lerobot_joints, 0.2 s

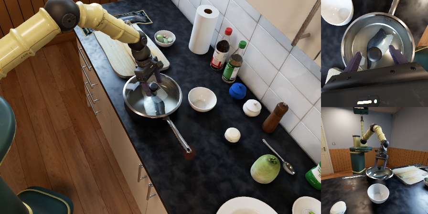R joints 32 62 -8 71 -24 39 -96, 536 -454 121, -8 -40 -91, -98 20 0, 80. Torso joints 862. Camera -250 -633 1031, 60 11 -79, 30 -95 10
{"j1.pos": 32.1, "j2.pos": 62.3, "j3.pos": -8.2, "j4.pos": 71.3, "j5.pos": -23.8, "j6.pos": 38.9, "j7.pos": -96.2, "grip.pos": 73, "t1.pos": 862.3}

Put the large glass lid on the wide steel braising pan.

{"j1.pos": 30.9, "j2.pos": 58.4, "j3.pos": -8.0, "j4.pos": 73.4, "j5.pos": -23.7, "j6.pos": 40.9, "j7.pos": -96.1, "grip.pos": 73, "t1.pos": 862.5}
